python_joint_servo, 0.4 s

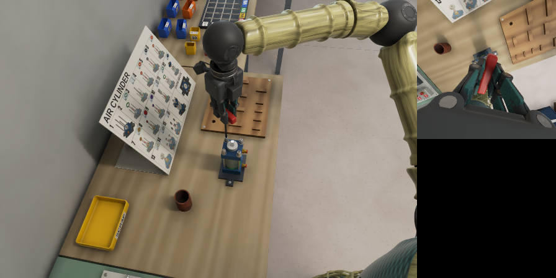R joints 129 44 77 100 -60 -100 -104, 677 -190 256, 0 1 -100, -36 -93 -1, 17. Torso joints 452. Base. Camera 403 276 921, 33 -46 -83, -86 -51 -7
arm.servo_j([2.253, 0.772, 1.353, 1.745, -1.049, -1.743, -1.807])
arm.gripper.move(0.017)
torso.move(0.452)
base.move(0.000, 0.000, 0.000)

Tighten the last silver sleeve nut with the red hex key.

arm.servo_j([2.348, 0.753, 1.221, 1.749, -0.994, -1.684, -0.988])
arm.gripper.move(0.000)
